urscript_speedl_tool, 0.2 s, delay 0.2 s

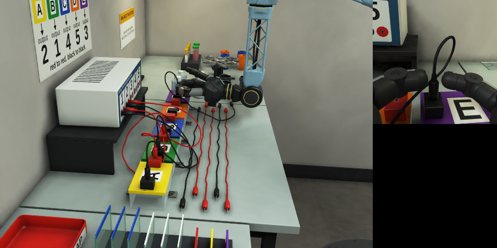R -23 437 1389, -98 -4 21, 21 0 98, 16, tips 0 -21 158, 30 125 157, 0 18 160, -30 125 157. Base. Camera 550, 1 39 92, 100 -2 0

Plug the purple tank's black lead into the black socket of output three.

speedl(in_tool([0.050, 0.022, -0.108, 0.00, -0.17, -0.15]), a=5)
rq_move(230)
set_thumb([0.000, 0.000, 0.000])
set_index([0.000, 0.000, 0.000])
set_middle([0.000, 0.000, 0.000])
set_ring([0.000, 0.000, 0.000])
set_base([0.000, 0.000, 0.00])
